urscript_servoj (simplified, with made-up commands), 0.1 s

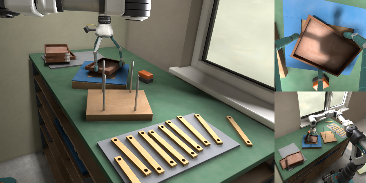R joints 75 96 -79 103 -90 83 -142, 378 -512 885, 0 0 -100, 87 -50 0, 142, tips 0 -72 200, 68 39 200, -71 41 199. Torso joints 325. Base. Camera -731 -482 1290, 88 -17 -44, -15 -99 8
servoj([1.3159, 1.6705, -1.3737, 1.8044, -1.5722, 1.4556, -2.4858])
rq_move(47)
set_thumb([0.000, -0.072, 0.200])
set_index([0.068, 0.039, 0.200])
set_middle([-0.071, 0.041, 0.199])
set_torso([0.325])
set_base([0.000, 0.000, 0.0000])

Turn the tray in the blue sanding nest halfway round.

servoj([1.3073, 1.6770, -1.3666, 1.8122, -1.5699, 1.4549, -2.6888])
rq_move(69)
set_thumb([0.002, -0.070, 0.201])
set_index([0.045, 0.036, 0.202])
set_middle([-0.046, 0.034, 0.202])
set_base([0.000, 0.000, -0.0001])
